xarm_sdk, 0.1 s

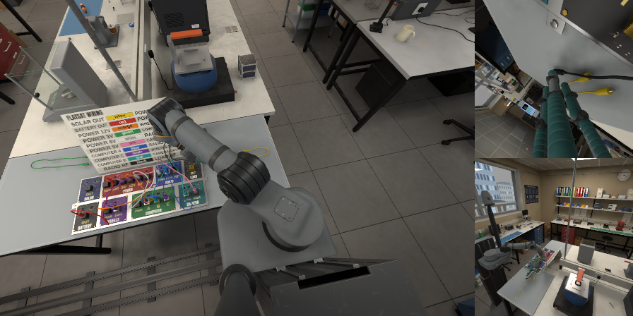R 401 157 905, -31 -74 -60, 23 55 -80, 28. Base. Camera 3 157 1708, 46 -8 -89, -17 -98 0
arm.set_servo_cartesian([401.2, 157.4, 904.7, -126.6, -0.1, 157.5])
arm.set_gripper_position(188)
base.move(0.0, 0.0, 0.0)

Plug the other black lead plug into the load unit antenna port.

arm.set_servo_cartesian([396.8, 148.3, 893.1, -126.7, -0.1, 157.5])
base.move(0.0, -0.1, 0.0)
